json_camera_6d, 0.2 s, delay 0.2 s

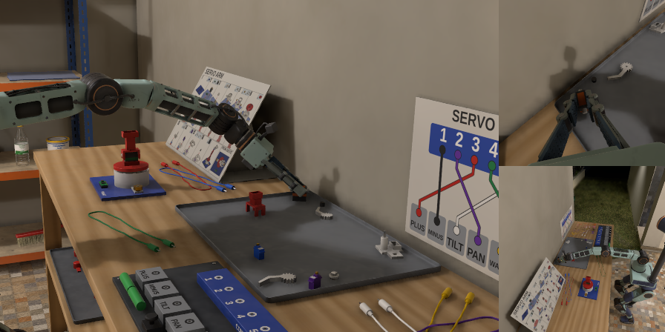R 135 59 1752, 74 67 6, -14 24 -96, 19. Base. Camera 540, 1 -97 -25
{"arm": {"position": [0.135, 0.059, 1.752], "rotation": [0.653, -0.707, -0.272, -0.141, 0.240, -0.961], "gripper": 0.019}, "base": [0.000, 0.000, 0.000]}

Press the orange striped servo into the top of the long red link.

{"arm": {"position": [0.125, 0.030, 1.747], "rotation": [0.654, -0.707, -0.269, -0.137, 0.239, -0.961], "gripper": 0.000}, "base": [0.000, 0.000, 0.000]}
